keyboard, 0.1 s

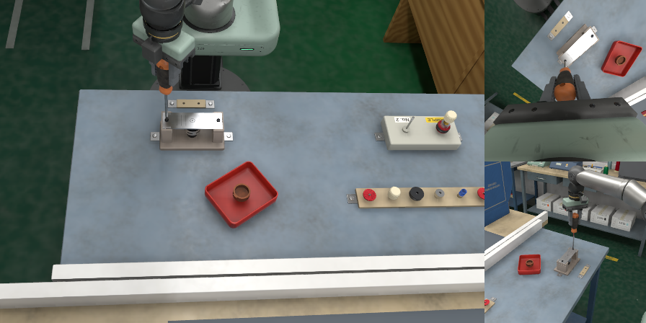R -67 841 712, 1 100 1, 83 0 -56, 33. Base. Camera 1067, 9 85 52, 99 -10 0

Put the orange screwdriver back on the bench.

> r1 q2 x10
